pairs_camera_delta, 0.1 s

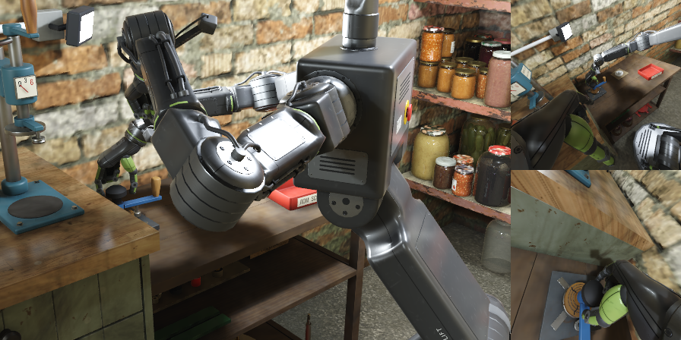R -348 52 1604, -1 93 37, -97 8 -22, 39, tips 15 9 124, 15 83 126, 6 43 71, -10 41 61, -21 40 56. L -140 -77 1112, 27 82 51, 49 34 -80, 72, tips 15 12 123, 15 -106 124, 6 -44 74, -10 -40 66, -21 -39 60. Base. Camera 750, 1 -93 -37

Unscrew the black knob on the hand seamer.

R: position x=-1 y=+0 z=+0 rotation rx=-0.3 ry=+19.2 rz=+7.3 grip=-1 thumb thumb_x=+0 thumb_y=+0 thumb_z=+0 index index_x=+0 index_y=-1 index_z=+0 middle middle_x=+0 middle_y=+1 middle_z=+2 ring ring_x=+0 ring_y=+0 ring_z=+2 little little_x=+0 little_y=+0 little_z=+3 | L: position x=+0 y=+0 z=+0 thumb thumb_x=+0 thumb_y=+0 thumb_z=+0 index index_x=+0 index_y=+0 index_z=+0 middle middle_x=+0 middle_y=+0 middle_z=+1 ring ring_x=+0 ring_y=+0 ring_z=+0 little little_x=+0 little_y=+0 little_z=+0 | base forward=+0 left=+0 turn_left=+0.0
